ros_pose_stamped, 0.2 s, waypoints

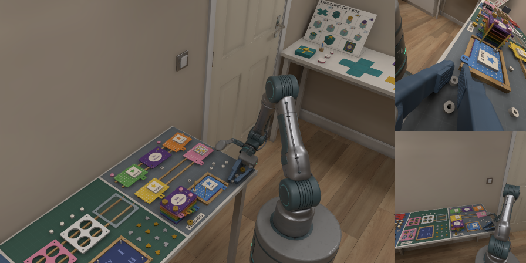R 322 -151 821, 25 87 -43, 97 -21 13, 13. Base. Camera 90 1227 2148, 22 -76 -61, -95 -31 4
pose: {position: {x: 0.3219, y: -0.1508, z: 0.8208}, orientation: {x: -0.638, y: -0.557, z: -0.447, w: 0.289}}
gripper: {position: 0.0126}
base: {forward: 0.0000, left: 0.0000, turn_left: 0.000}

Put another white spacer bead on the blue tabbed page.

pose: {position: {x: 0.3235, y: -0.1499, z: 0.8336}, orientation: {x: -0.639, y: -0.558, z: -0.445, w: 0.287}}
gripper: {position: 0.0096}
base: {forward: 0.0000, left: -0.0003, turn_left: 0.000}
